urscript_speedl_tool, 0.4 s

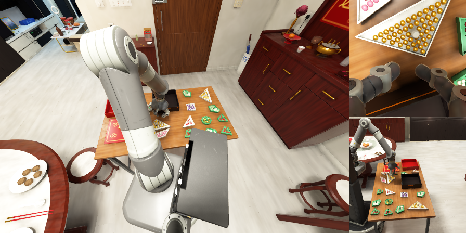R -113 713 547, -9 100 3, -97 -10 24, 21, tips 0 -23 176, 30 125 157, 0 21 178, -30 125 157. Base. Head -76 53. Camera 812, 0 80 60, 100 0 0

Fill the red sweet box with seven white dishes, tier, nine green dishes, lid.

speedl(in_tool([0.096, 0.035, -0.006, -0.01, -0.08, 0.83]), a=5)
rq_move(220)
set_thumb([0.000, 0.000, 0.000])
set_index([0.000, 0.000, 0.000])
set_middle([0.000, 0.000, 0.000])
set_ring([0.000, 0.000, 0.000])
set_base([0.000, 0.000, 0.000])
set_head([0.00, 0.00])
